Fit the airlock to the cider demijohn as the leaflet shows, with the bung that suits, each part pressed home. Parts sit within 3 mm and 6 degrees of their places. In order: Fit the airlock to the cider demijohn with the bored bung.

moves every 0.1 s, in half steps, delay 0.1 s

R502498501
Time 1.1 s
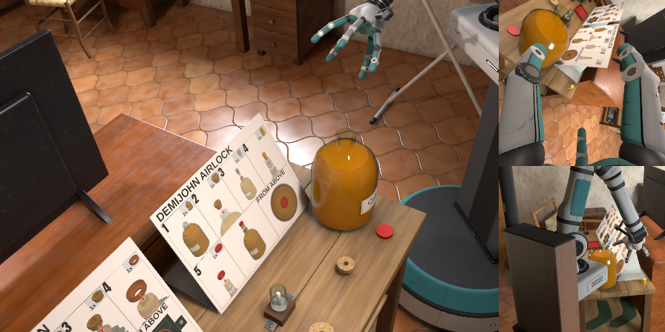C543 R547673538441558444431500572158t500410647i585472647m553573647r447573647l415472647e633550555

E490507
E468523
E443541
E432548
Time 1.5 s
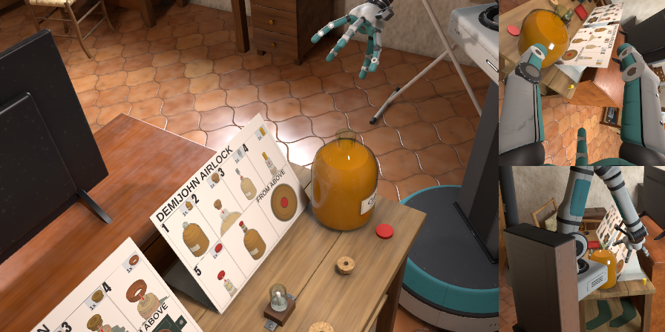C543 R547673538441558444431500572158t500410647i585472647m553573647r447573647l415472647e633550555

E444540
hold
hold
hold
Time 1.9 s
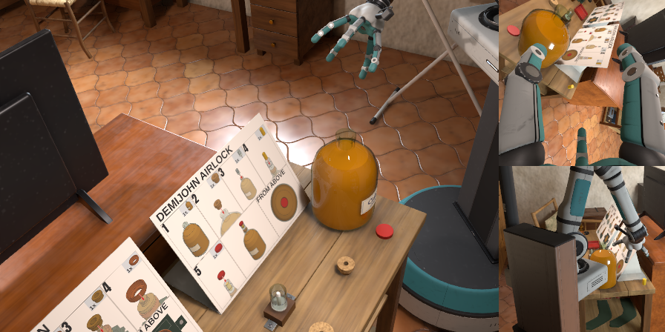C543 R547673538441558444431500572158t500410647i585472647m553573647r447573647l415472647e633550555

hold
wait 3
E510501
E535506
E568511
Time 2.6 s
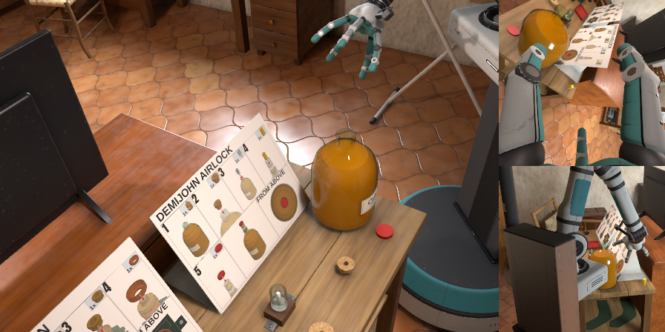C543 R547673538441558444431500572158t500410647i585472647m553573647r447573647l415472647e633550555

E596516
E609518
E601517
E574512
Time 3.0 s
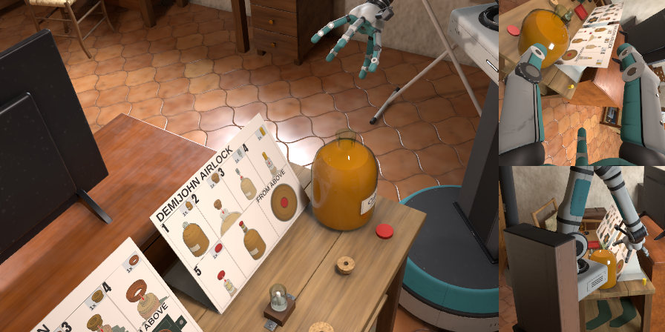C543 R547673538441558444431500572158t500410647i585472647m553573647r447573647l415472647e633550555

hold
hold
hold
hold
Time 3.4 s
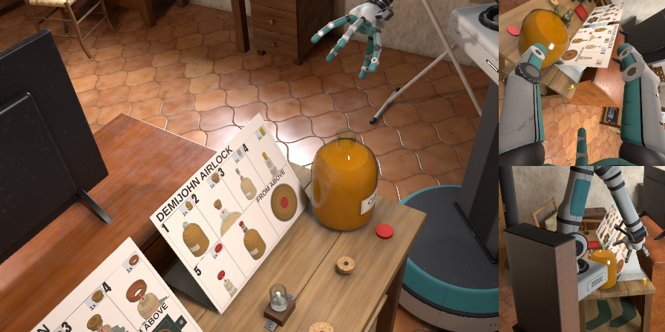C543 R547673538441558444431500572158t500410647i585472647m553573647r447573647l415472647e633550555

hold
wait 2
E492497
E469489
E436476
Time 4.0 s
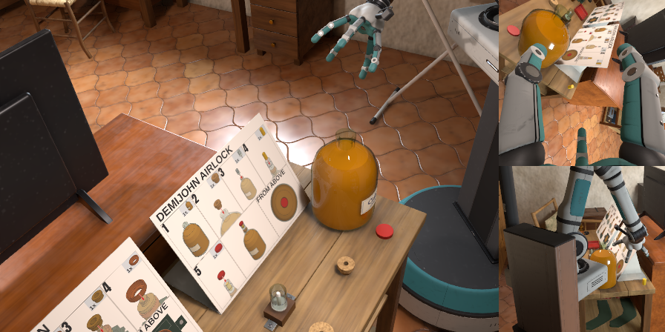C543 R547673538441558444431500572158t500410647i585472647m553573647r447573647l415472647e633550555

E403465
E383457
E379456
E394461
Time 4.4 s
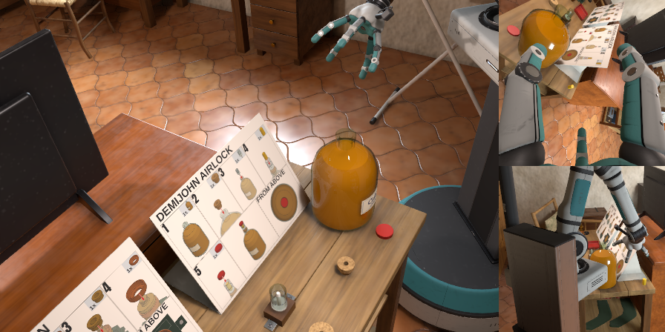C543 R547673538441558444431500572158t500410647i585472647m553573647r447573647l415472647e633550555

E424472
hold
hold
hold
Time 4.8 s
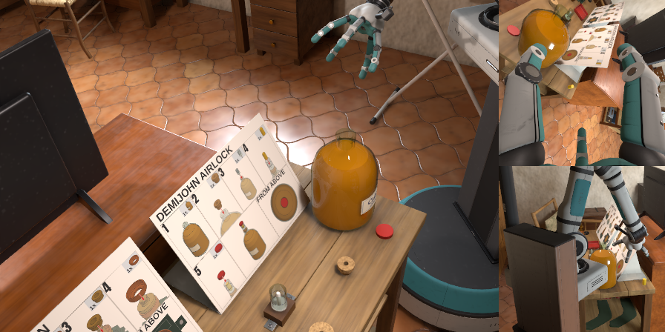C543 R547673538441558444431500572158t500410647i585472647m553573647r447573647l415472647e633550555

hold
hold
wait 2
B500502500
B499510500
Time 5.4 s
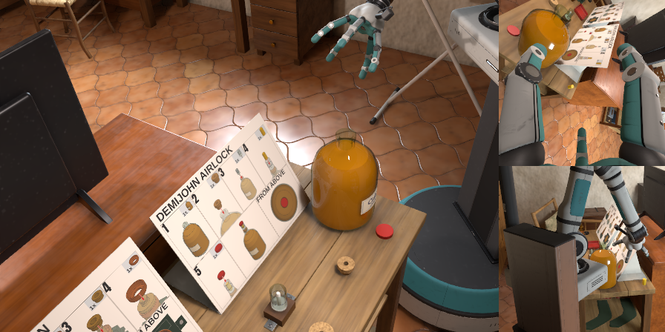C543 R547673538441558444431500572158t500410647i585472647m553573647r447573647l415472647e633550555

B498520500
B497531500
B496540500
B496547500
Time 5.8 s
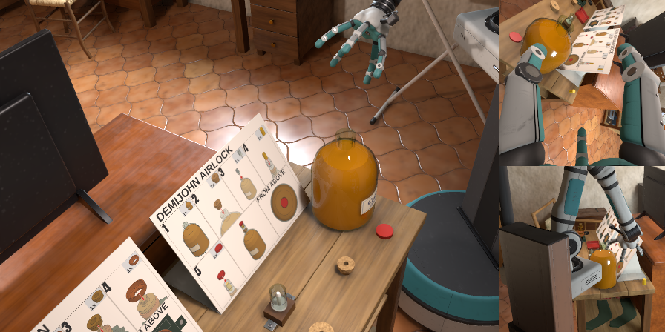C543 R549673529441558443431500572158t500410647i585472647m553573647r447573647l415472647e635550548

B495553500
B495557500
B495558500
B495558500
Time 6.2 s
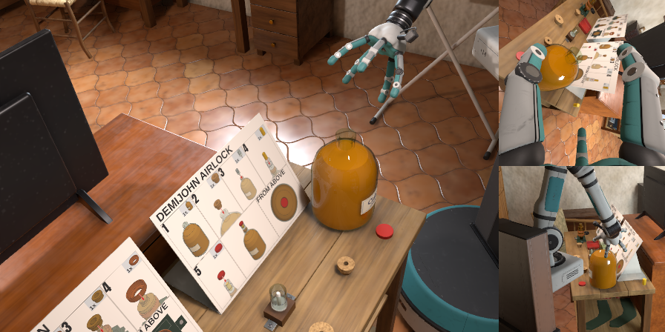C543 R555673506441558443431500572158t500410647i585472647m553573647r447573647l415472647e641550526

R500500502 B495556500
B495552500
B496546500
B496538500
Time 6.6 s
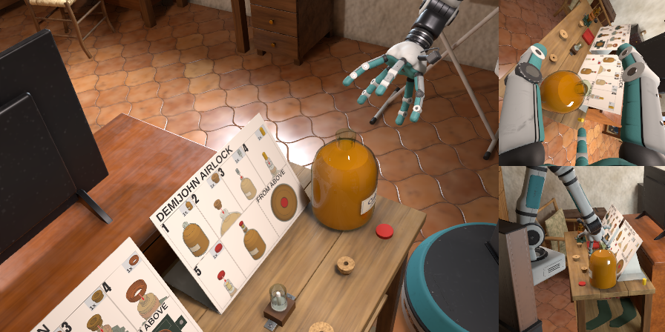C543 R561673482441558444431500572158t500410647i585472647m553573647r447573647l415472647e647550502

B497528500
B498518500
B500509500
B502509500
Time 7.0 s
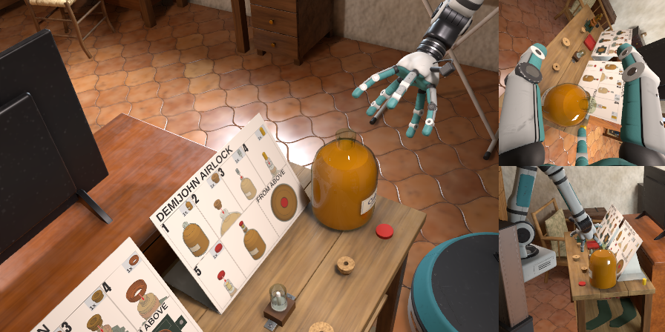C543 R564673472441558444431500572158t500410647i585472647m553573647r447573647l415472647e650550490

B506519500
B509535500
B512547500
B514553500
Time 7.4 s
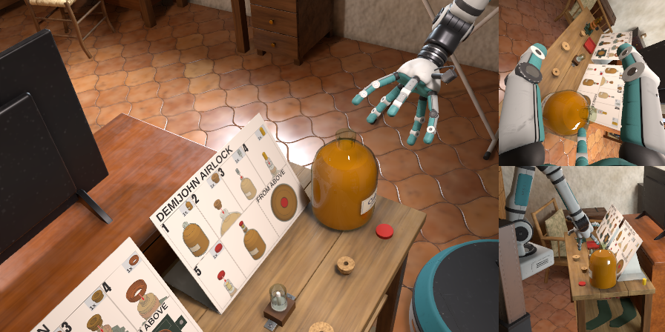C543 R562673462441557443431501572158t500410647i585472647m553573647r447573647l415472647e649550481

B515554501
B513549501
B510539500
B507526500
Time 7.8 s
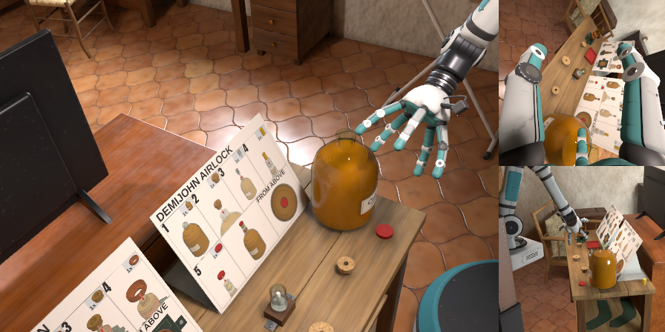C543 R560673437441558444431500572158t500410647i585472647m553573647r447573647l415472647e647550458

hold
hold
hold
hold
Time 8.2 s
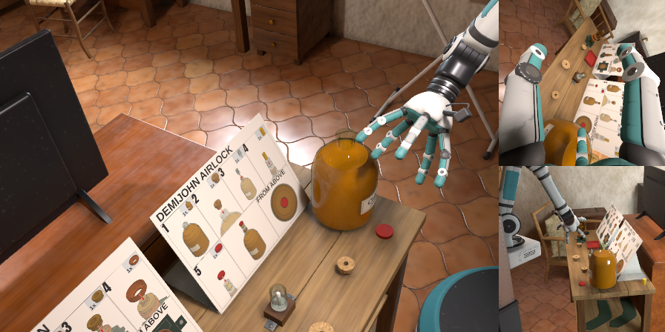C543 R559673434441558443431500572158t500410647i585472647m553573647r447573647l415472647e646550451

hold
hold
hold
hold
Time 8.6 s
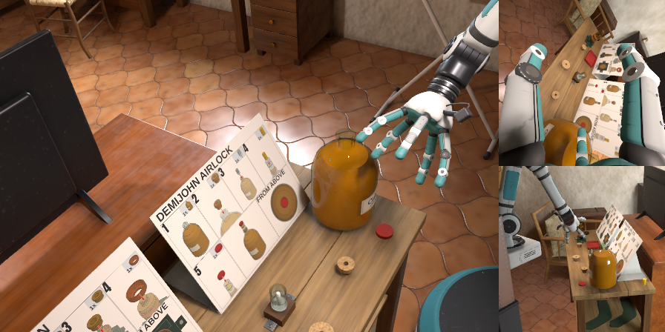C543 R559673434441558443431500572158t500410647i585472647m553573647r447573647l415472647e646550451

R498508502504492500500t500502500i498501500m499499500r501499500l502501500
R494518500512482498500t500505500i495502500m497496500r503496500l505502500
R488528498520470496500t500508500i492503500m495493500r505493500l508503500
R480536498526460499500t500510500i491503500m494492500r506492500l509503500
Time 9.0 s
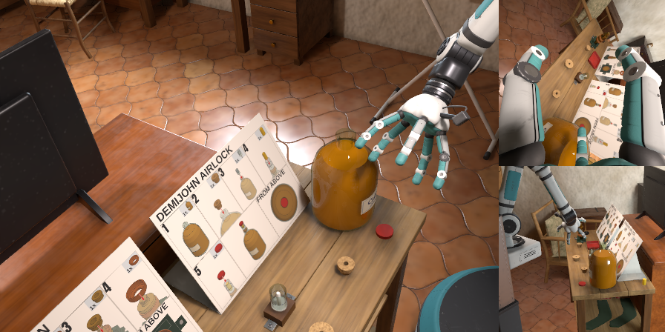C543 R559676433447562442425496566157t500414647i582474647m551570647r449570647l418474647e643550452

R474546497532448501500t500510500i491503500m494492500r506492500l509503500
R470554495536442501500t500507500i490503500m494492500r506492500l510503500
R464564493538440501500t500506500i490503500m494491500r506491500l510503500
R458576491538440501500t500505500i490503500m494491500r506491500l510503500
